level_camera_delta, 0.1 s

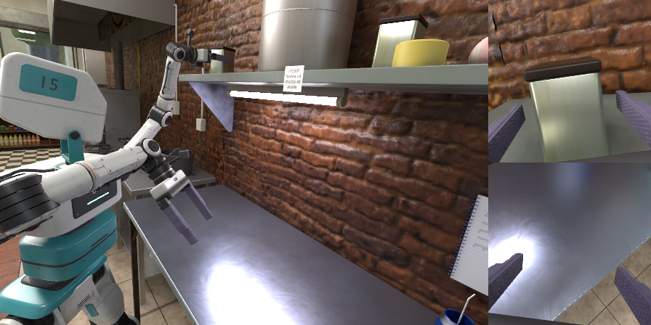R -98 375 648, 62 78 -10, -15 -1 -99, 128. L -132 -146 1318, 61 0 79, 79 0 -61, 128. Camera 1522, 2 26 96, 100 -7 0

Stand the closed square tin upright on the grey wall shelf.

R500500500 L472498464500500500500
